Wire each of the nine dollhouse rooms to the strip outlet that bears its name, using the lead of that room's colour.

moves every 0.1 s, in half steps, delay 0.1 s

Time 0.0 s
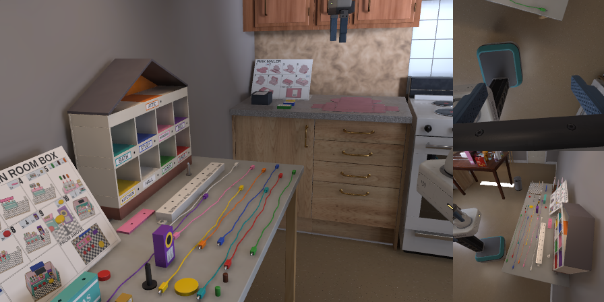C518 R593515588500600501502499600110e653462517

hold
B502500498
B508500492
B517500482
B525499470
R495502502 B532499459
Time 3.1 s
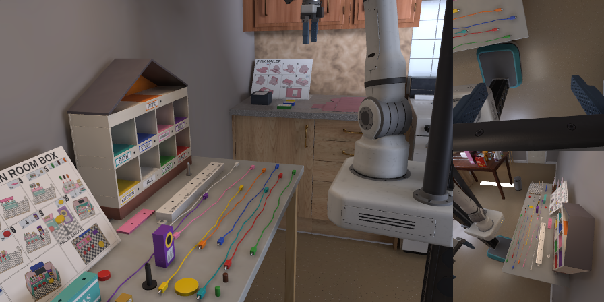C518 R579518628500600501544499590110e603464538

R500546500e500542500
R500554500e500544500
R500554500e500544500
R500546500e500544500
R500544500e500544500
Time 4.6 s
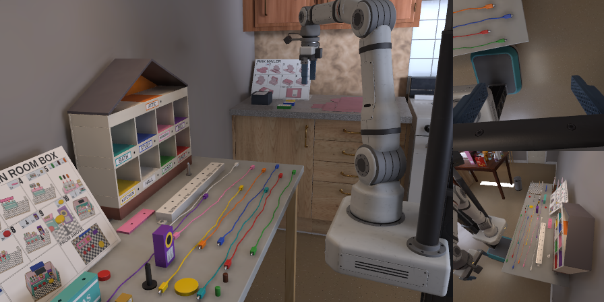C518 R579554628500600501544499590110e603498538

R500542500e500544500
R500542500e500544500
R500544500e500544500
R500544500e500544500
R500544500e500544500
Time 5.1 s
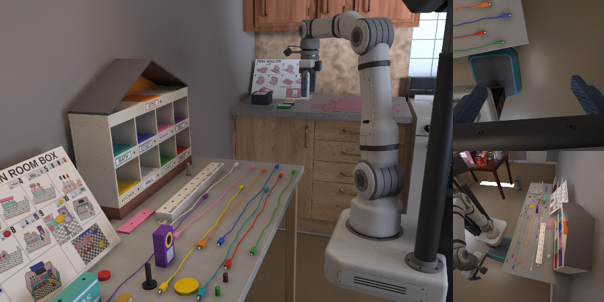C518 R579565628500600501544499590110e603510538

R500542500e500544500
R500544500e500544500
R500544500e500544500
R500542500e500544500
R500538500e500544500
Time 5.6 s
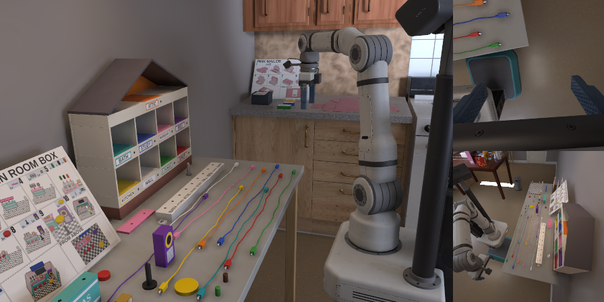C518 R579578628500600501544499590110e603524538

R500530500e500544500
R500522500e500532500
R500512500e500516500
hold
hold
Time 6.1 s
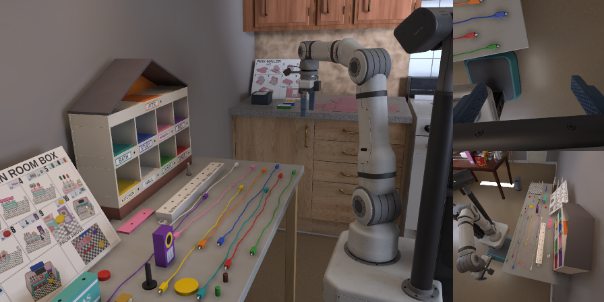C518 R579583628500600501544499590110e603530538

R479510484504508502460
R457520470507518503460
R434528451511526505460
R422536444515530506460
R416538439515532506460
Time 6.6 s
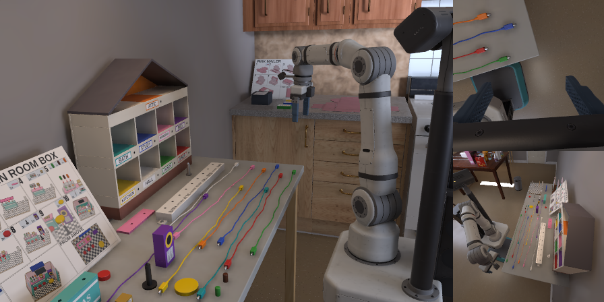C518 R568587621498600507556495583091e603529532

R414538438515534506460
R415538440515534506460
R416538439514532508460
R416536439514532508460
R413538440514534508500
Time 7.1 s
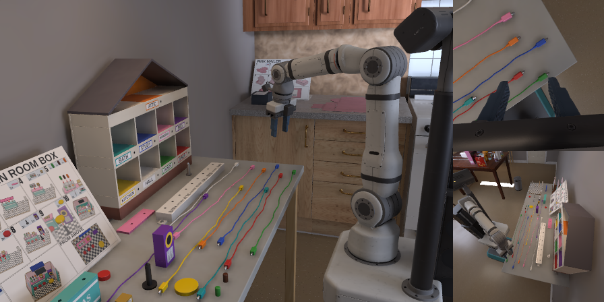C518 R544598603496597523580489559042e606528521

R413536440515534506500
R413534440515534506500
R414532438514534508500
R412532437514534508500
R411530439516534509500
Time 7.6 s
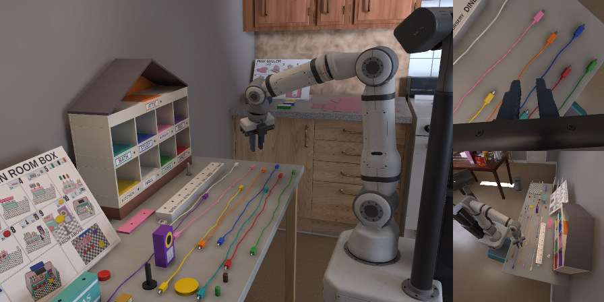C518 R521607587500593536595488530020e600529523

R411528439516534507500
R413528440515534506500
R411528439514532508500
R411530439514532508500
R414530438514534508500
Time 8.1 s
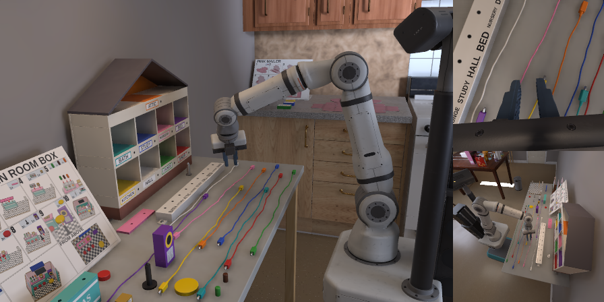C518 R500614572506588547600492503020e584531524

R420536443515534506500
R432540452515532506500
R455542469512526508500
R477538483508520506500
R493522495
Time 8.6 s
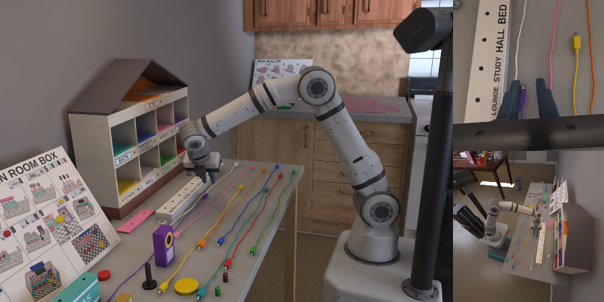C518 R483624560515582555597499475020e561540522

hold
hold
R502500501500500500500
R500502500
R495506498500504500500
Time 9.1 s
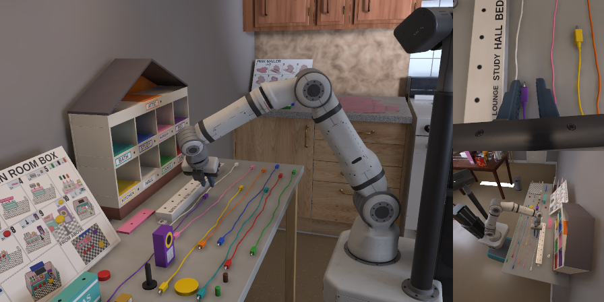C518 R482626560516582555596500472020e558542521

R492514494500508500500
R486522492500508500500
R486524492500508500500
R492524494
R496524498
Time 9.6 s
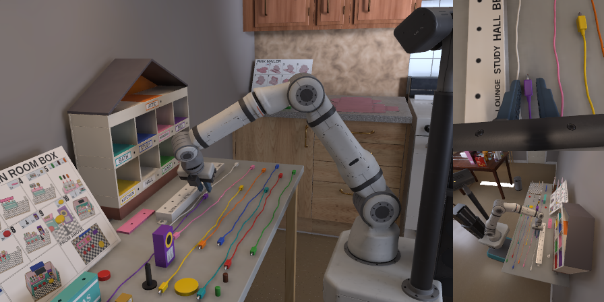C518 R479630558520582554594500466020e553544521

R500522500
R500518500
R502510501
R500504500
hold
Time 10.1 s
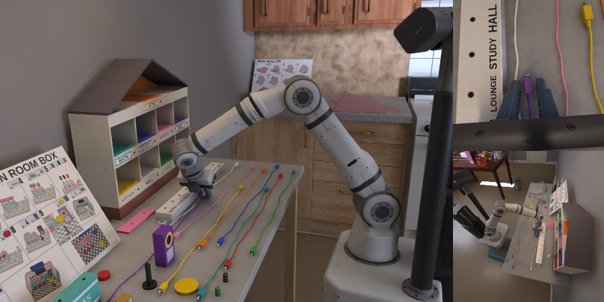C518 R479635558520582554594500466020e551546521

R500500500500500500480
hold
hold
hold
hold
hold
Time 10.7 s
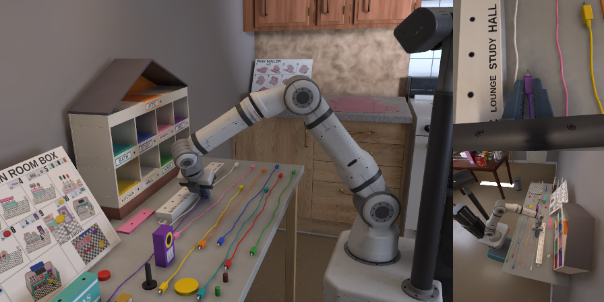C518 R479635558520582554594500466011e551546521

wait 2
R506482516
R512468536
R524466565
R532478586502502501500
R535490599
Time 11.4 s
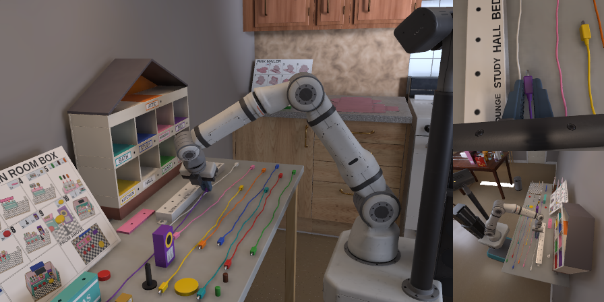C518 R483630568520582554594500466011e556543526

R539494598500502500500
R542498597500502500500
R545498596
R548500594500502500500
R551500593
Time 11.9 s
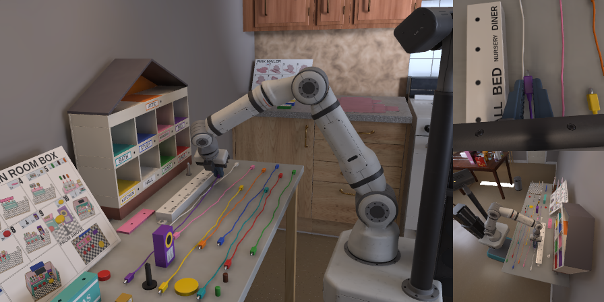C518 R492629591520582554593500464011e560542533

R553500592502502501500
R556502591502504501500
R555506588
R553510587500502500500
R543518571
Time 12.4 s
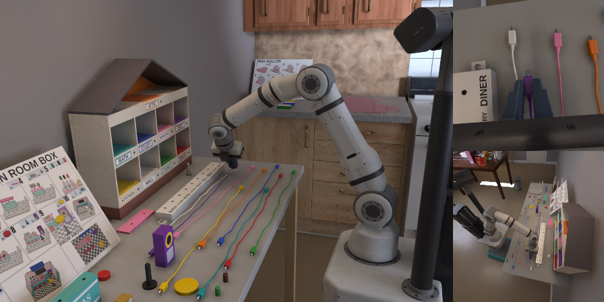C518 R506629615521582553592501462011e566541542

R530524555500502500500
R517522531
R507516514
R503506503
R502502501500500500510
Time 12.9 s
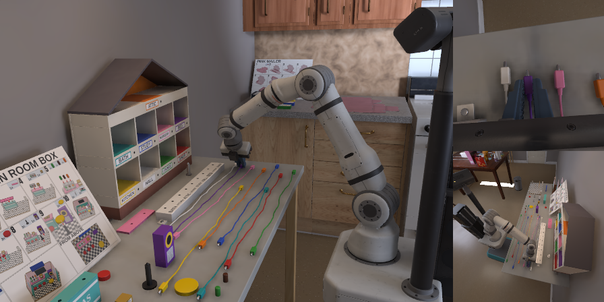C518 R513634628522582553592501461011e567542548

R500500500500500500507
hold
hold
hold
hold
R502470495
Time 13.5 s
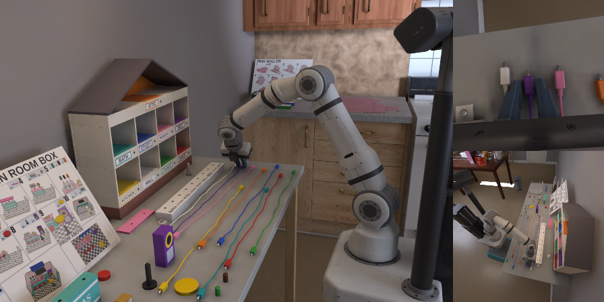C518 R514635628522582553592501461018e566543549

R505442485
R514426454500498500500
R522432425500496500500
R531446400500496500500
R535464391501496498500
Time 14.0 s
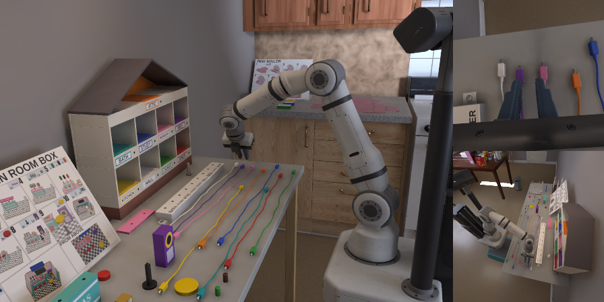C518 R516622619521582553593501462018e575537540

R535480386501494498500
R537488383498494499500
R537496381498494499500
R536504385498494499500
R533514392498494499500
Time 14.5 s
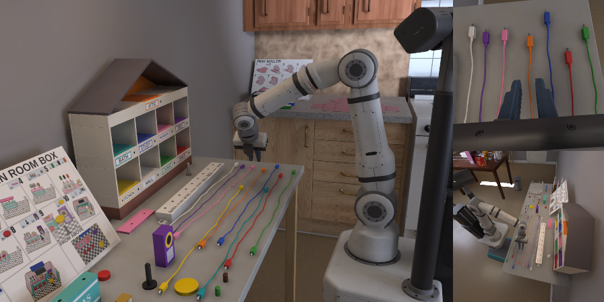C518 R525616589518582555595501467018e592530525

R530524404498494499500
R521534433
R512536464498498499500
R504526486
hold
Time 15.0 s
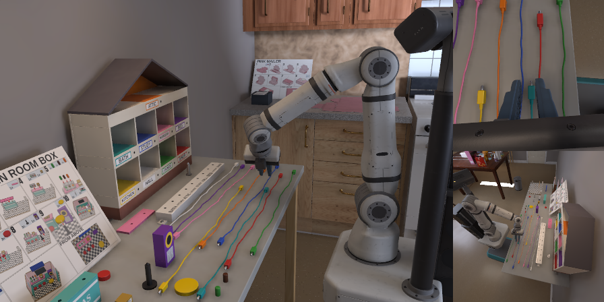C518 R532622569516582555596500472018e601528519

R500502500500500500500
hold
hold
R498520495500506500500
R497538492500512500500
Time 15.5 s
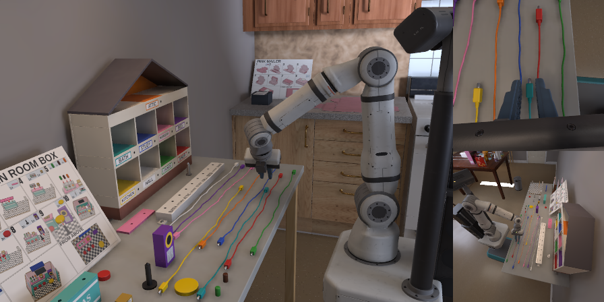C518 R532624568516582555596500471018e599529520

R496546494500510500500
R501540498
R503530499
R500520500
R500510500
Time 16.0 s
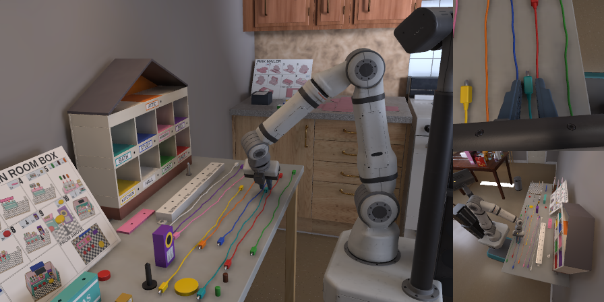C518 R531634567520582554594500466018e593529521

R500504500
R500502500
R500500500500500500482
R500500500
hold
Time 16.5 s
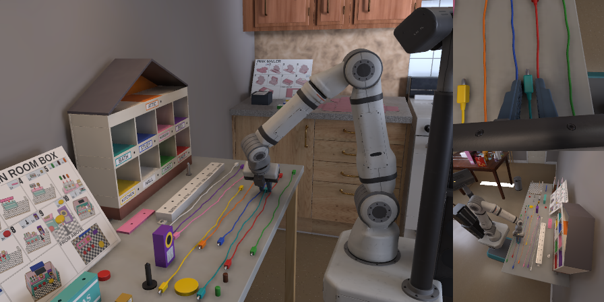C518 R531635567519582554594500466018e592530521

hold
hold
hold
R505480518
R513464539
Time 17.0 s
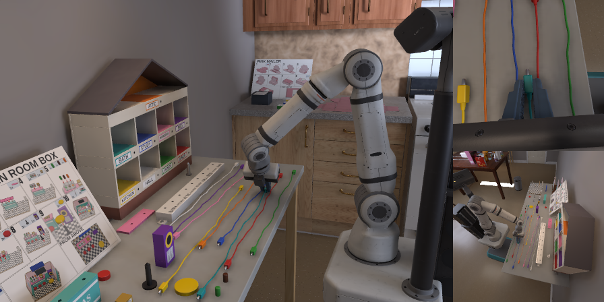C518 R531635568519582554594500466011e591530521

R526466570
R531480593500502500500
R536490606
R542496608500500500500
R544504607
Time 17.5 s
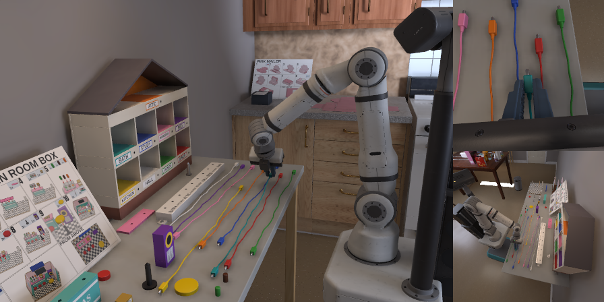C518 R539629589520582553594500465011e597529523

R544510603
R534518585
R527526562
R514526537500502500500
R507518518
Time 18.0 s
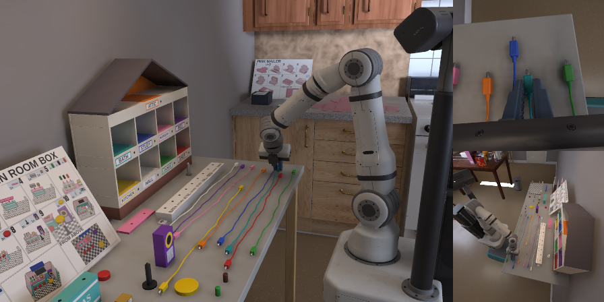C518 R548633611520582553594500465011e594530530

R502508505
R500504500502500501510
R500500500500500500507
hold
hold
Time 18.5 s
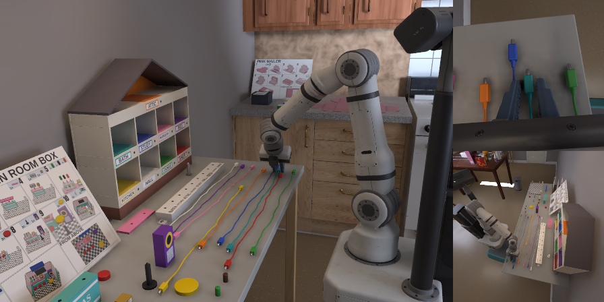C518 R549635612520582553594500465020e592530532

R501500498
hold
hold
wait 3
R496474498
R491446491
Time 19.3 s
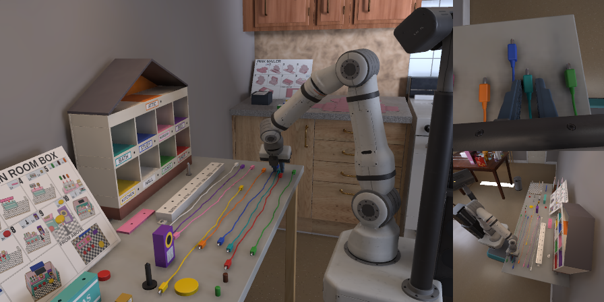C518 R549635612520582553594500465018e592530532

R473430473502498501500
R452430455
R437446439500496500500
R428464431500496500500
R424478425500496500500
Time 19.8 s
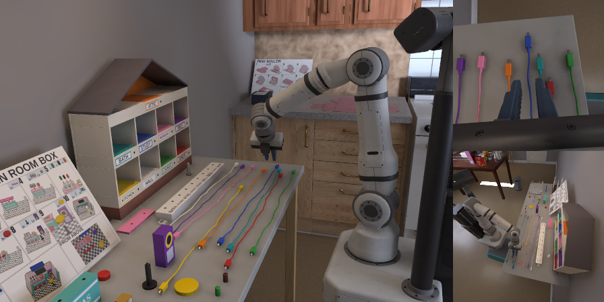C518 R538619601519582554594500467018e597529525

R422486424500496500500
R422496424500496500500
R422506424500496500500
R427516428500496500500
R438524437500496500500
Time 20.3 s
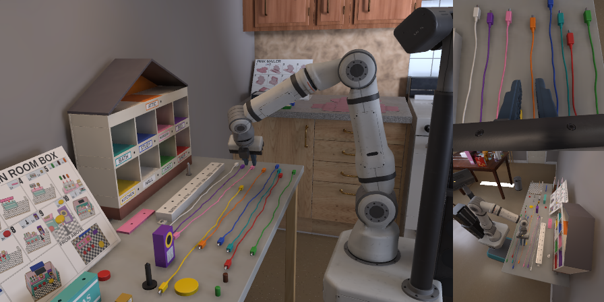C518 R518617581517582555595500470018e590530524

R459534460500496500500
R478536480
R494524493
hold
R500500500
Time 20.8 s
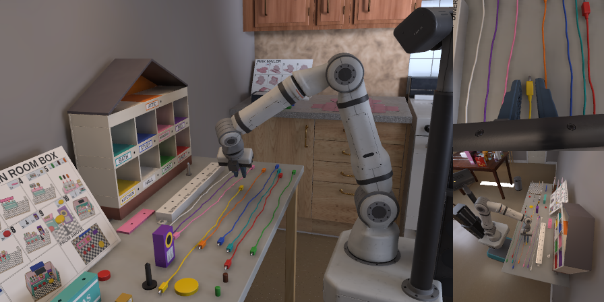C518 R510624574516582555596500472018e581532524

hold
R500502500
R500518500500506500500
R500536500500512500500
R500544500498510499500
R500540500
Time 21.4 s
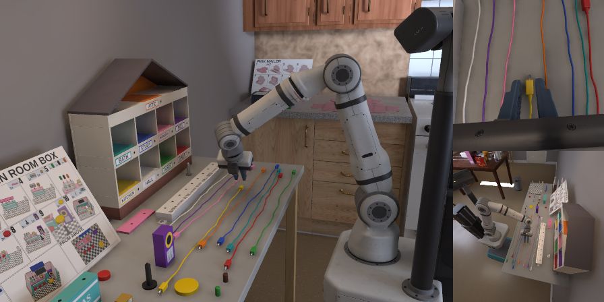C518 R510628574518582555595500468018e578533524

R503530499
R500520500
R500510500
hold
hold
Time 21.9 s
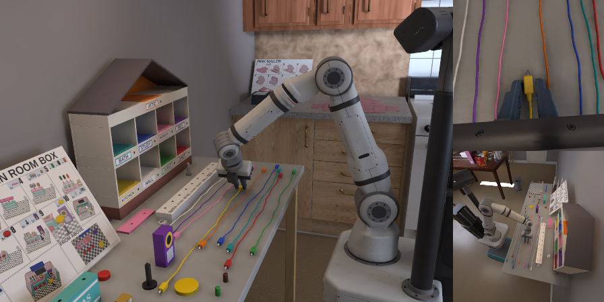C518 R510635574519582554594500466018e574535525

R500500500500500500482
hold
hold
hold
hold
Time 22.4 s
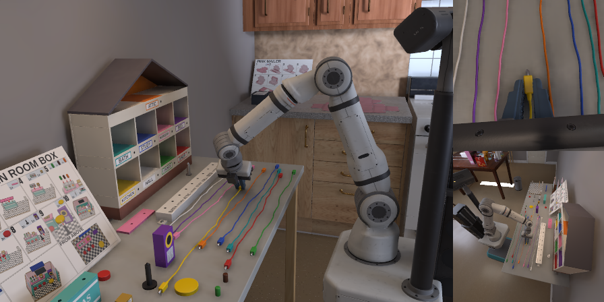C518 R510635574519582554594500466011e574535525

hold
R505482513
R509466528
R517466556
R521478577
R528490589
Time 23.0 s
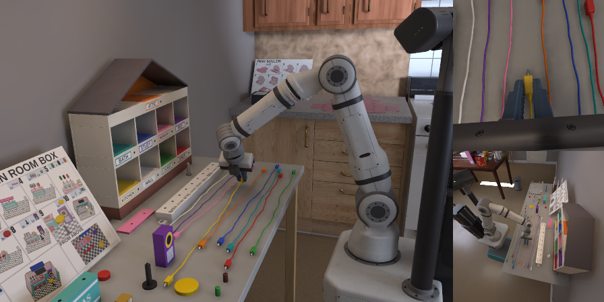C518 R512629582519582554594500466011e577534527

R533496589502502501500
R535502588
R535510583
R529520568
R523526547
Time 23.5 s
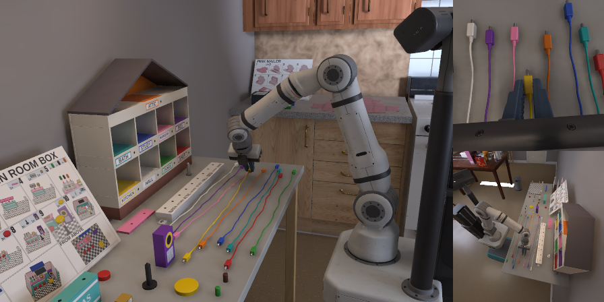C518 R521630605520582554594500465011e579534534

R512524527
R505516513
R501508503
R501502498500500500510
R501500498500500500507
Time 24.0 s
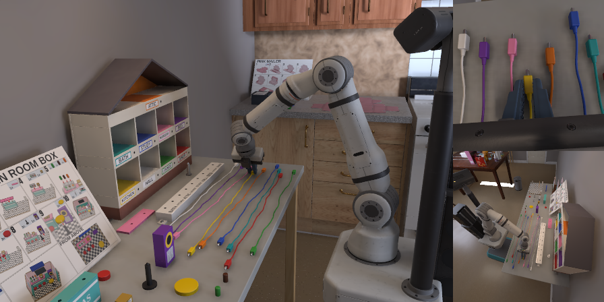C518 R523635610520582554594500465011e577535537

hold
hold
hold
hold
hold
hold
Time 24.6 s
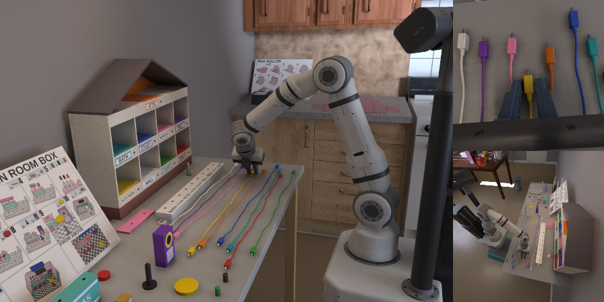C518 R523635610520582554594500465018e577535537

hold
R500478500
R499458493498498499500
R493444475495488498500
R489444456489474495500
R484454438484460493500
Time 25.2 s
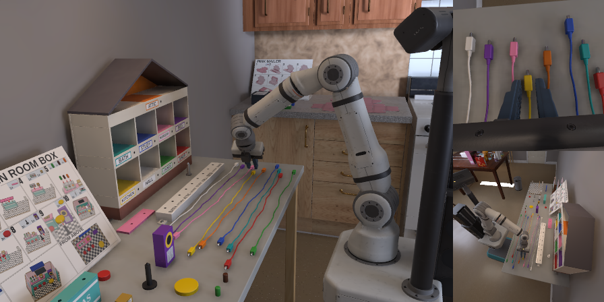C518 R522626606518583553596498471018e583532532

R484468427481450489500
R482482422479446488500
R481488419478446490500
R481490419478446490500
R481492419476446489500
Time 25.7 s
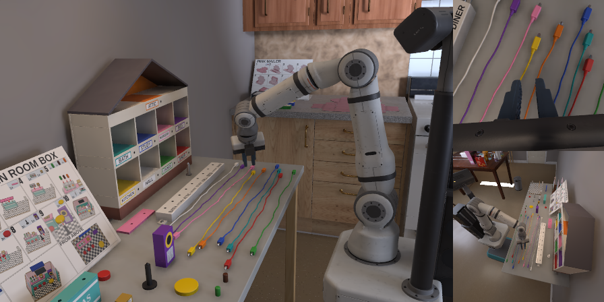C518 R518620589505590544599489512018e592530526

R481492419476446489500
R481492419476446489500
R481492419478446490500
R479492419478446490500
R479492419476446489500
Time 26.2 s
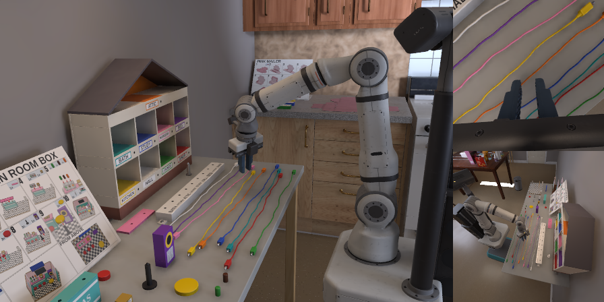C518 R513617567496597525579487560018e597529522

R481492419476446489500
R481494419476446489500
R479496419477446492500
R479498419482446501500
R481500419486446511500
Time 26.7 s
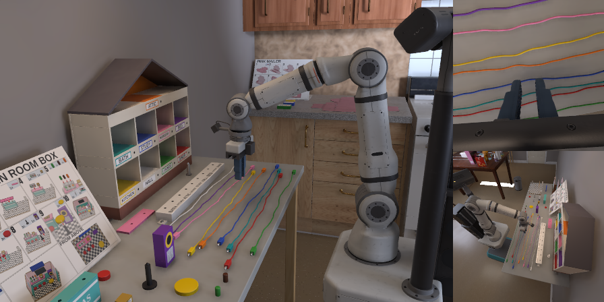C518 R508616546498600504540497592018e595529521

R484500418489446519500
R481502419490446522500
R479502419489448524500
R481502419488448523500
R481502419488446523500
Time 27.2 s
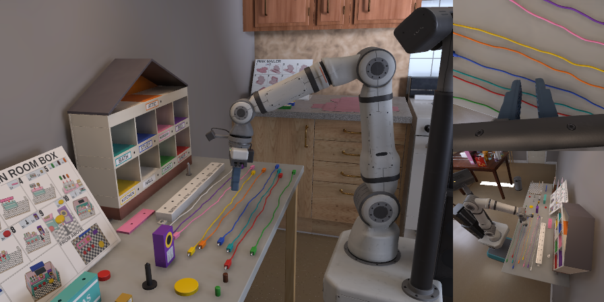C518 R503616524484598490491509599018e599529519

R481502419489446524500
R479502419489446524500
R481504419488446523500
R481506419488446523500
R480508421489448524500
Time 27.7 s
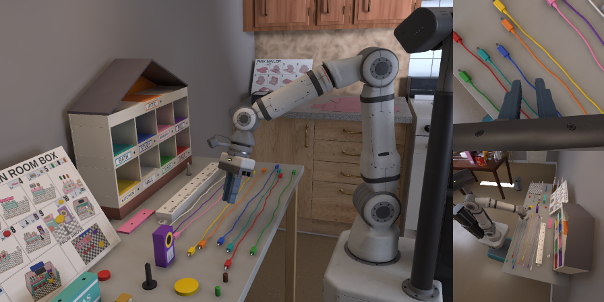C518 R498617503474592470443511582018e599529518

R482514427489446524500
R485522436490448522500
R490528458492458518500
R496528481494468515500
R500518496
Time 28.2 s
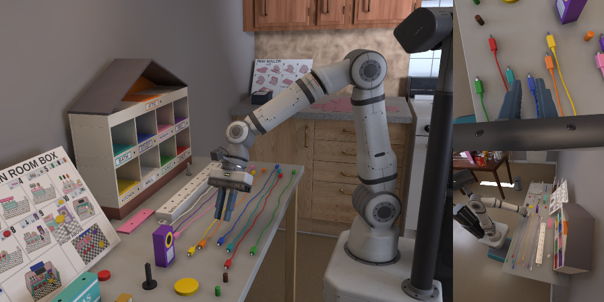C518 R493622485475583450411501545018e589530517

R500506500497494503500
hold
R500500500500500500500
hold
R500498500
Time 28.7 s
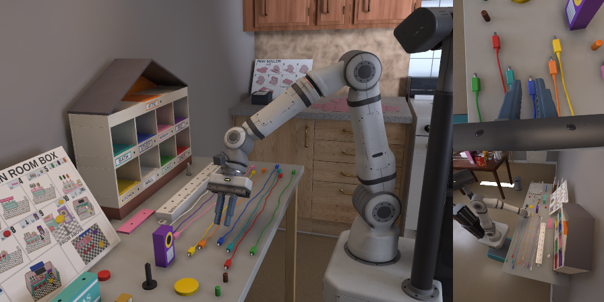C518 R493624485476582447409500541018e588530517

hold
hold
R496520500501494498500
R493540501501490498500
R493548501
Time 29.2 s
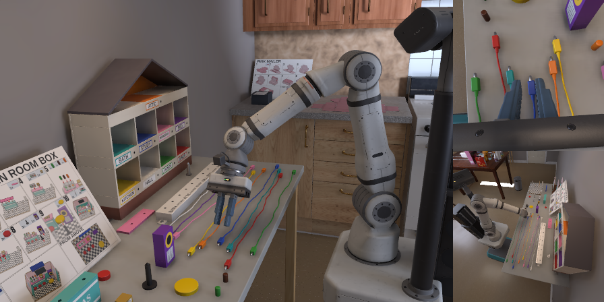C518 R493626485478582447408500538018e584531517

R499540502
R502530501
R500520500
R500510500
R500504500
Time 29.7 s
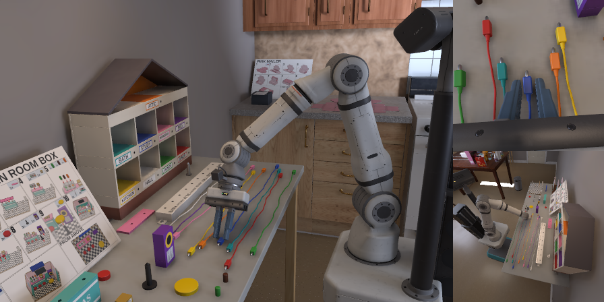C518 R492634485479582447407500537018e580532517

R500502500
hold
R500500500500500500482
R500500500
hold
hold
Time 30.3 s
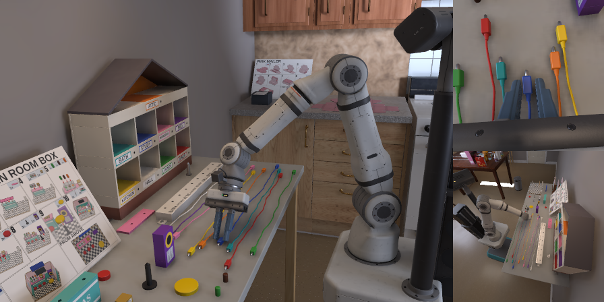C518 R492635485479582447407500537017e580532517

hold
hold
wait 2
R500482500
R500462500502498501500
R499442506508496501500
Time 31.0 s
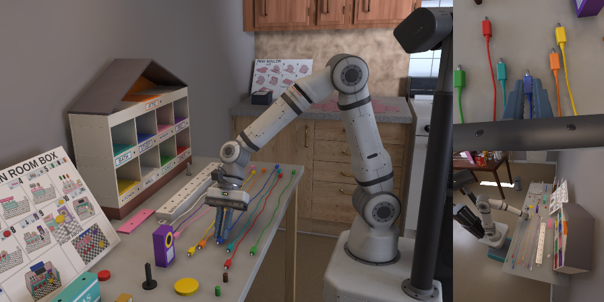C518 R492633485479582447407500537011e580532517

R497434516516492503500
R493436530524486504500
R492446542531482505500
R488460556533482504500
R487474564533484504500
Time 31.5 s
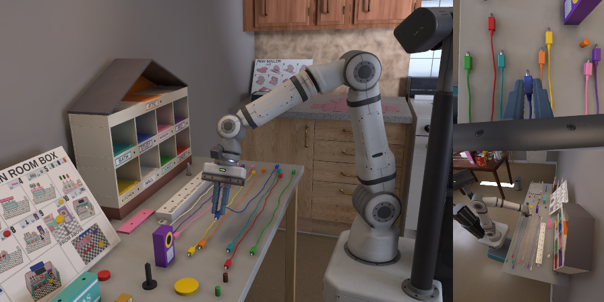C518 R491618492481590462404491525011e588530517

R486488570534482506500
R486496570534482506500
R486500570534482506500
R485502572535482505500
R487500573535482505500
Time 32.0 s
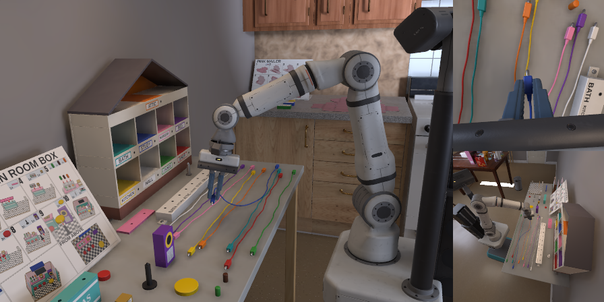C518 R487615511480597488402481505011e588530518

R487500573532484506500
R486500570532484506500
R486502570534482506500
R486500570534482506500
R487500573534482506500
